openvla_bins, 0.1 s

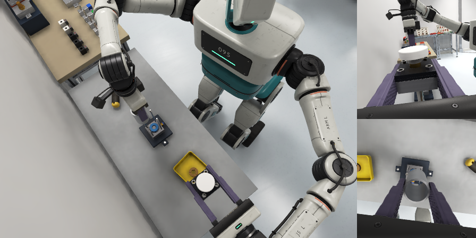R -133 -25 818, 8 38 92, -60 -72 34, 47. L 58 161 666, -60 -72 35, 80 -59 15, 60. Base. Camera 961, -9 -37 -92

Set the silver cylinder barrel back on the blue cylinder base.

132 126 128 128 128 128 77 128 128 128 128 128 128 99 128 128 128
